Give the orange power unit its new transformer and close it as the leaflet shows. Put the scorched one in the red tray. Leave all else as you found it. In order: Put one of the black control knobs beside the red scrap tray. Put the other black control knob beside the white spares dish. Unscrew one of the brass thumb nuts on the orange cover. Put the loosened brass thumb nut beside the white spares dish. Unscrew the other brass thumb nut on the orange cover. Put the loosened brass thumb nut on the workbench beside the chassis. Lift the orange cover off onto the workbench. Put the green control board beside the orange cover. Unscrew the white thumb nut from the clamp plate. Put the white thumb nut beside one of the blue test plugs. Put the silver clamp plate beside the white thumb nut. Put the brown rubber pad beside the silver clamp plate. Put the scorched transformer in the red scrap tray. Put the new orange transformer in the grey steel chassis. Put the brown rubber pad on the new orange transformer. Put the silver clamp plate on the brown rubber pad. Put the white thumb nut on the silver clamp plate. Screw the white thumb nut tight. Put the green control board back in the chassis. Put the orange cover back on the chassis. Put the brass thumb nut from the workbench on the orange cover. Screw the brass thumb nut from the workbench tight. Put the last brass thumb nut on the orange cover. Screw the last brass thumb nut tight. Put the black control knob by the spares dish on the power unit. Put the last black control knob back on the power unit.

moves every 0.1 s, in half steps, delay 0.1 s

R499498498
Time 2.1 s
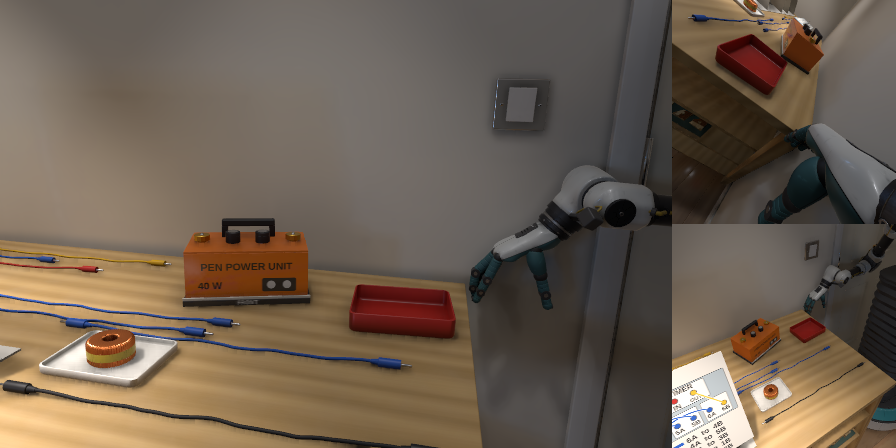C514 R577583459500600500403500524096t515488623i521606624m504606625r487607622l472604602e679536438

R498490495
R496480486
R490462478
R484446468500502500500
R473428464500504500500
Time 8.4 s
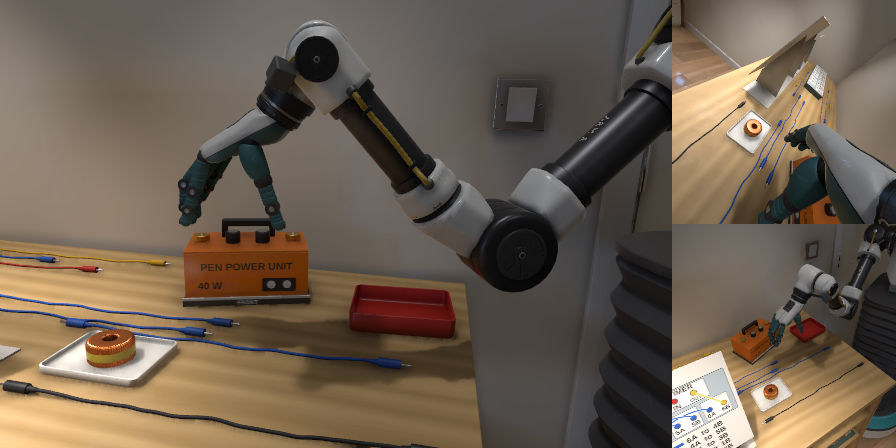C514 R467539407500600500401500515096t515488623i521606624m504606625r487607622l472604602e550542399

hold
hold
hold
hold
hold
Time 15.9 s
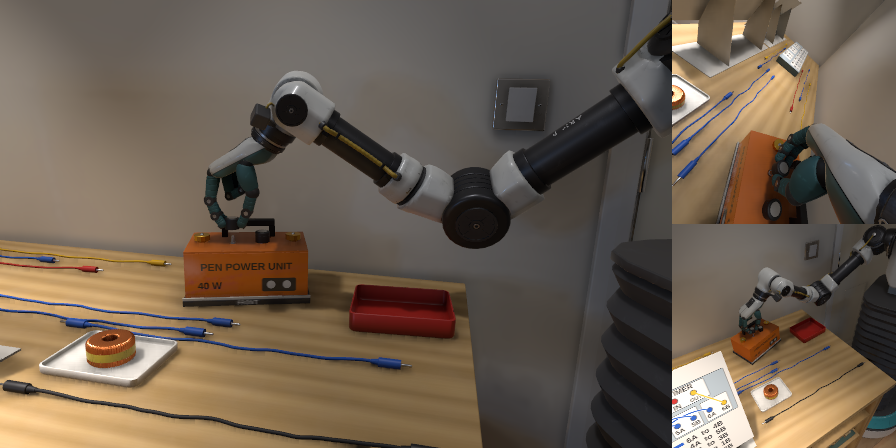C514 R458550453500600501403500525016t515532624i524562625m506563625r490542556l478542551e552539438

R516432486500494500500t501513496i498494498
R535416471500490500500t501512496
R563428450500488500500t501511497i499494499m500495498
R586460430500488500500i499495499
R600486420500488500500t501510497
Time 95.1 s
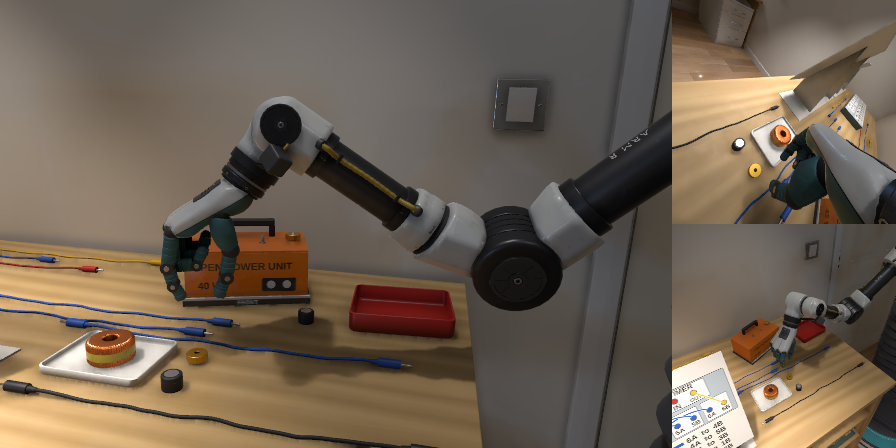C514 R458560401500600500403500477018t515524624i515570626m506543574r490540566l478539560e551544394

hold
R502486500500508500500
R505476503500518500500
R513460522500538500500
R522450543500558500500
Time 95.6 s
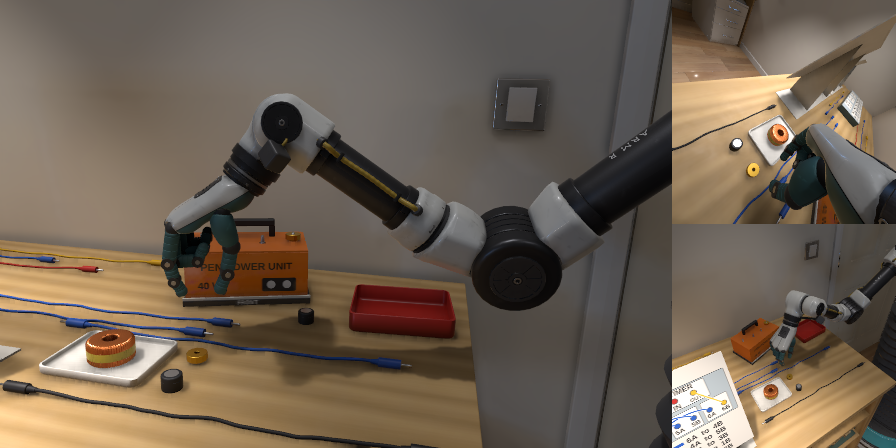C514 R458558402500600500402500483018t515524624i515570626m506543574r490540566l478539560e551544394

R532448570500578500500
R541454587502588500500
R547464600502592500500
R547472604502594500500
R547480606500594500500
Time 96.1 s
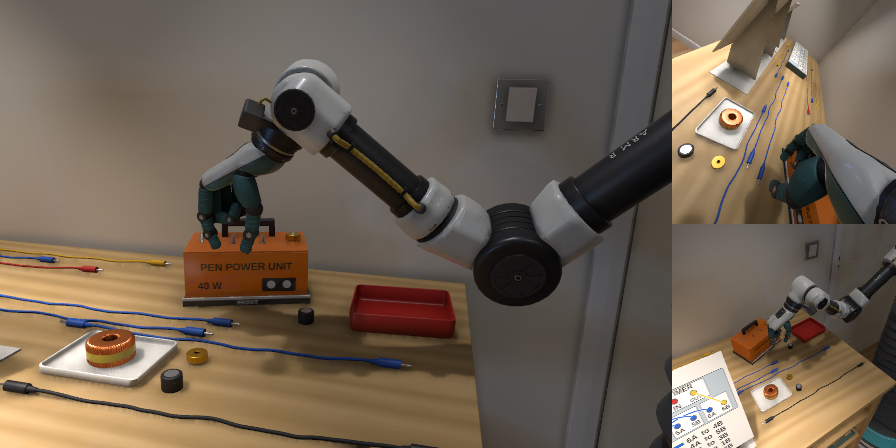C514 R465548419500600500410500543018t515524624i515570626m506543574r490540566l478539560e553544398

R547482606500596498500
R547486606502594498500
R547488604502592498500
R544492597502584500500
R538494582502572500500
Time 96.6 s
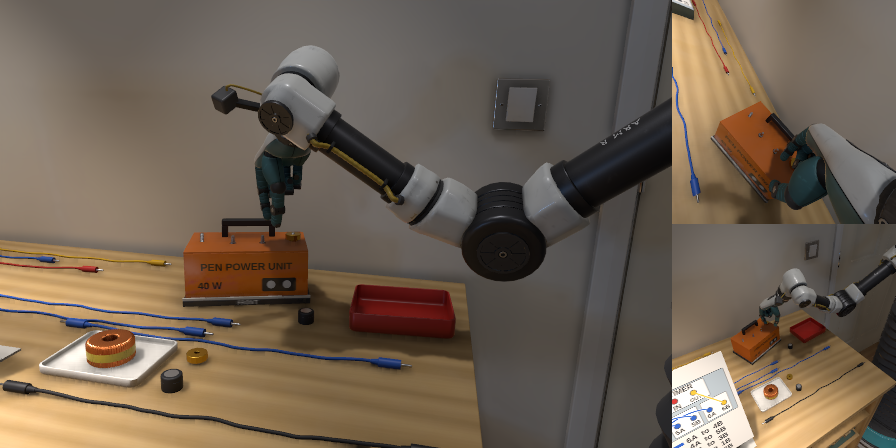C514 R476545446500600499467500594018t515524624i515570626m506543574r490540566l478539560e551538405

R528496559502552500500
R519496536500534498500
R512496516500516498500
hold
R504496499502502500500
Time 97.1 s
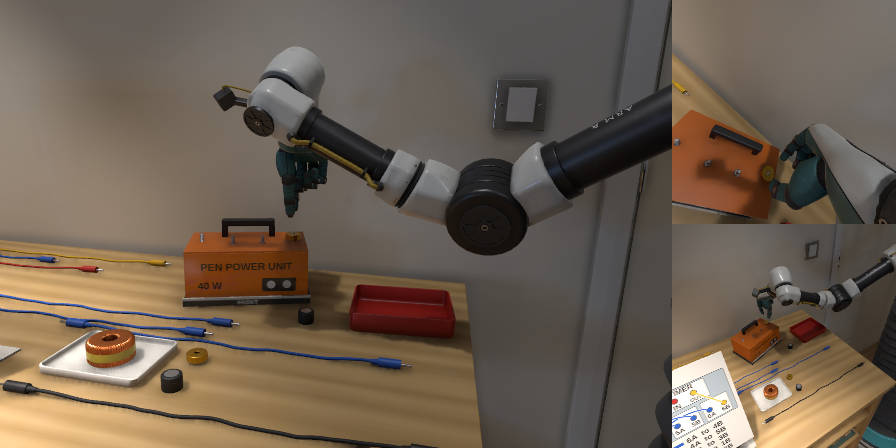C514 R482544459500600499507501600018t515524624i515570626m506543574r490540566l478539560e548532408

R502496498
hold
hold
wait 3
R502516498
R502534498500498500500
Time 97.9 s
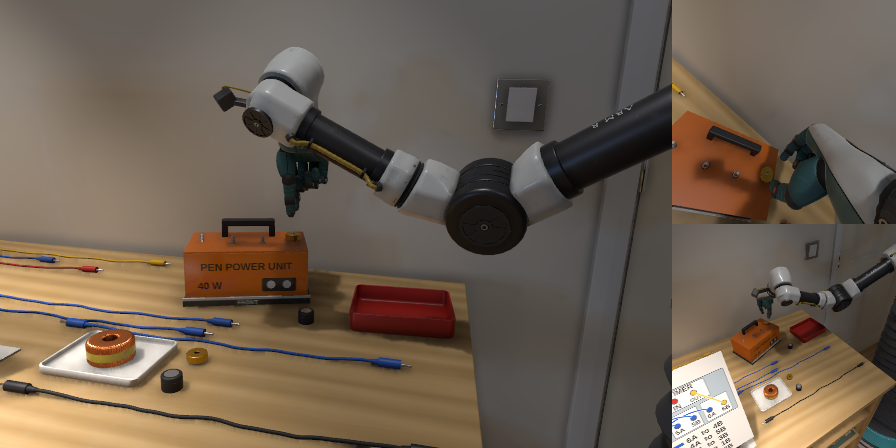C514 R482544459500600500508500600018t515524624i515570626m506543574r490540566l478539560e547532408

R502546498
R502538498
R502532498
R502522498
hold
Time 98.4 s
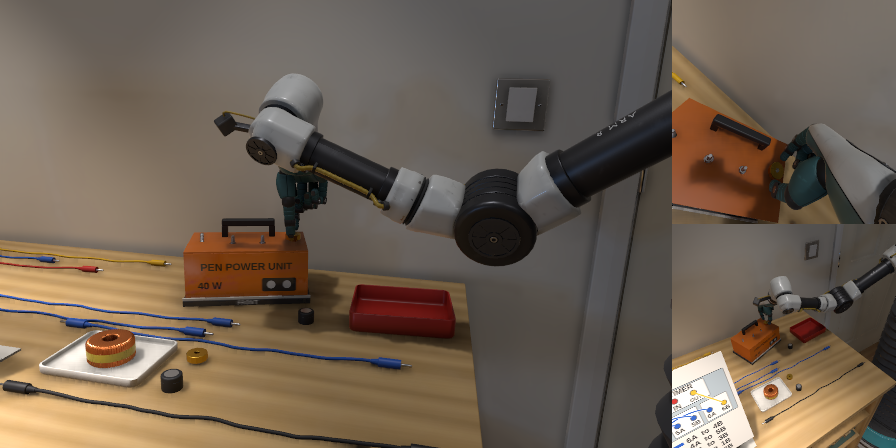C514 R482554459500600500507500600018t515524624i515570626m506543574r490540566l478539560e550536408

R502502498
hold
hold
hold
R502496498500498500500t499511500i500488500
R502496498500496500500t500505499i500494499
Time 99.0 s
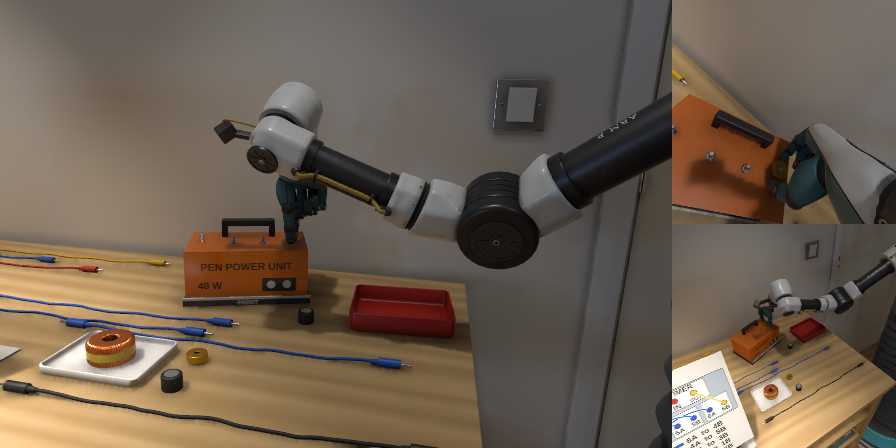C514 R482556459500600500507500600017t515524624i515570626m506543574r490540566l478539560e551536407

R502494498500494500500t500504500i500497499
R504496497500494500500t500504499i501491498
R504494497500494502500t501512497i502483496m500500497r500501498l501500498
R502494498500488502500t502519494i504477493r500500497
R502496498500460500500t502520494i504476492m500500497r500500497l501500497
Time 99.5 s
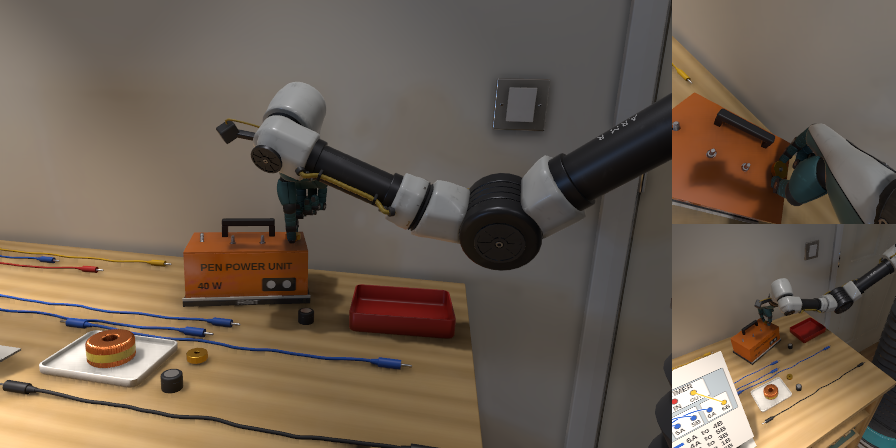C514 R482556459500600500502500600010t515529624i515565626m506543573r490540565l479539559e552537408

R501496496500436500500m500500497r500500497
R501494496500446500500t502520493m500500497r500500497l501500497
Rm500500497r500500497
R501496496500494500500m500500497r500500497l500500498
Rm500500497r500501497l500500498
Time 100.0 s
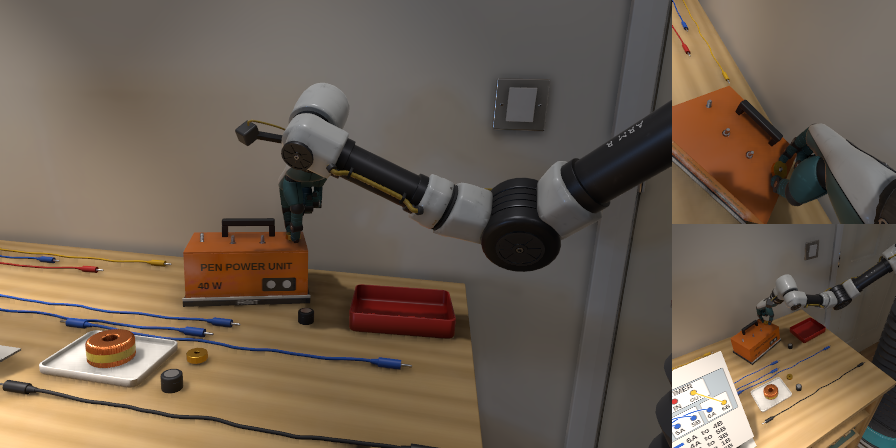C514 R482556459500600500470500595009t516530624i516564626m506543568r490540560l479539555e561539414

hold
R502496498498482502500t501519494i503477492m500500497r500501498l500501498
R502496498498450500500
R502496498500420500500
R504496497500404500500t501518494i504478492m500501499r500501499l500501499
